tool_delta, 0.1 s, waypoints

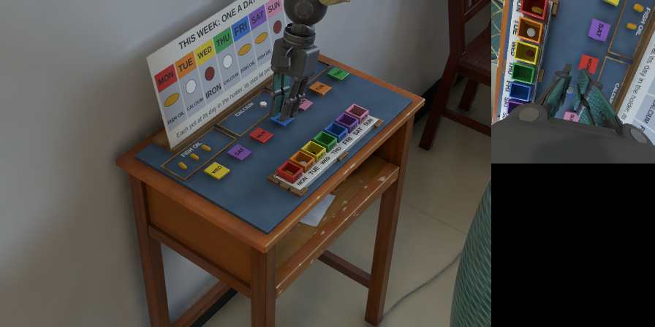R 69 1050 1357, -17 97 -20, -77 0 64, 14. Camera 1929, -1 66 75, 100 1 0

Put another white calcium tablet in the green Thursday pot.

R499447501501500499496
